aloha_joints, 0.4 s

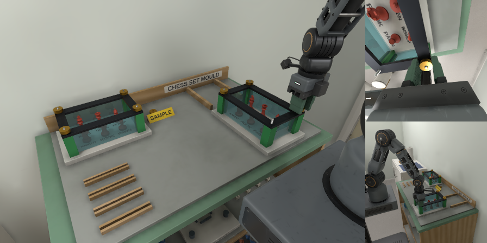R joints 34 20 132 0 28 -32, 335 -184 122, 0 0 -100, -3 -100 0, 27. Torso joints 523. Base. Camera 11 418 495, 70 -41 -58, -52 -85 -1
[0.591, 0.346, 2.302, 0.006, 0.495, -0.561, 0.29, 0.523, 0.000, 0.000, 0.000]

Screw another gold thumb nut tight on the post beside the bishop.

[0.595, 0.346, 2.301, 0.006, 0.491, 0.175, 0.22, 0.523, 0.000, 0.000, -0.001]
